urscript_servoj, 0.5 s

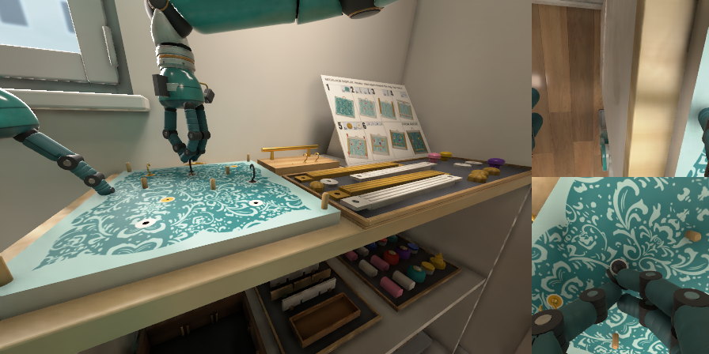R joints 125 42 -86 80 -77 84 20, 563 -28 863, 0 2 -100, -73 -69 -1, 0, tips 0 -8 145, 12 6 147, -12 4 146. L joints 95 69 -59 109 -89 84 -28, 504 167 818, 2 -17 -99, 2 -99 17, 126, tips 0 75 146, 12 -74 147, -12 -74 147. Torso joints 356. Base. Head -23 17. Camera 176 -36 923, 88 -37 -29, -39 -92 0
servoj([2.1866, 0.7355, -1.4961, 1.3901, -1.3506, 1.4686, 0.3542]) # right
rq_move(255) # right
set_thumb([0.000, -0.008, 0.145]) # right
set_index([0.012, 0.006, 0.147]) # right
set_middle([-0.012, 0.004, 0.146]) # right
servoj([1.6580, 1.2019, -1.0316, 1.8977, -1.5453, 1.4654, -0.4843]) # left
rq_move(0) # left
set_thumb([0.000, 0.075, 0.146]) # left
set_index([0.012, -0.074, 0.147]) # left
set_middle([-0.012, -0.074, 0.147]) # left
set_torso([0.356])
set_base([0.000, 0.000, 0.0000])
set_head([-0.3985, 0.2995])

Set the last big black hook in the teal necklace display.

servoj([2.1911, 0.7329, -1.4933, 1.3786, -1.3455, 1.4766, 0.3468]) # right
set_thumb([0.000, -0.007, 0.145]) # right
set_index([0.012, 0.005, 0.147]) # right
set_middle([-0.012, 0.004, 0.145]) # right
servoj([1.6719, 1.1639, -1.0732, 1.8828, -1.5864, 1.5080, -0.4548]) # left
rq_move(18) # left
set_thumb([0.000, 0.061, 0.151]) # left
set_base([0.000, 0.000, 0.0006])
set_head([-0.3962, 0.2998])
